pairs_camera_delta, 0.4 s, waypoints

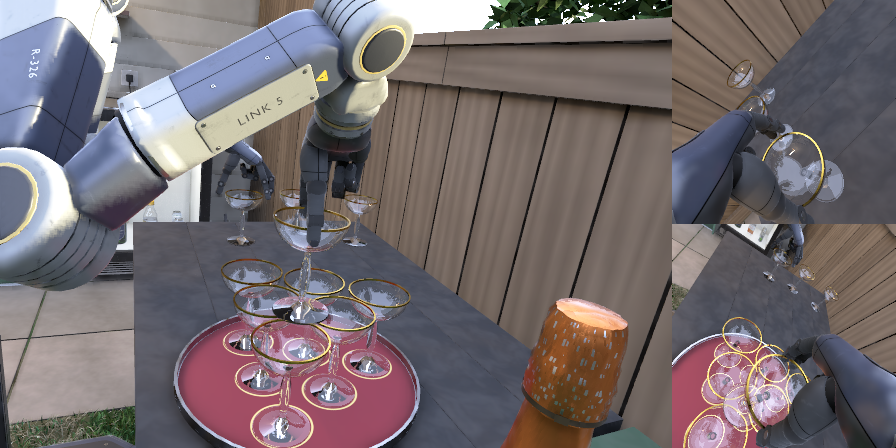R -28 -4 556, -12 95 29, -8 -30 95, 84, tips 15 -3 124, 23 96 125, 6 95 125, -10 43 56, -22 42 51. L -225 -78 1140, -13 95 29, -98 -8 -19, 96, tips 15 12 123, 24 -105 124, 7 -106 126, -10 -40 66, -22 -39 60. Base. Camera 1141, 13 -95 -30

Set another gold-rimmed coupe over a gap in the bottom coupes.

R: position x=-1 y=+6 z=+2 rotation rx=-0.2 ry=+0.0 rz=+0.0 grip=-15 thumb thumb_x=+0 thumb_y=+15 thumb_z=+2 index index_x=+0 index_y=-7 index_z=+1 middle middle_x=+0 middle_y=-9 middle_z=+0 ring ring_x=+0 ring_y=+0 ring_z=+0 little little_x=+0 little_y=+0 little_z=+0 | L: position x=-1 y=+8 z=+3 rotation rx=+0.1 ry=+0.0 rz=-0.1 grip=-1 thumb thumb_x=+0 thumb_y=+0 thumb_z=+0 index index_x=+0 index_y=+0 index_z=+0 middle middle_x=+0 middle_y=-1 middle_z=+0 ring ring_x=+0 ring_y=+0 ring_z=+0 little little_x=+0 little_y=+0 little_z=-1 | base forward=+0 left=+0 turn_left=+0.0
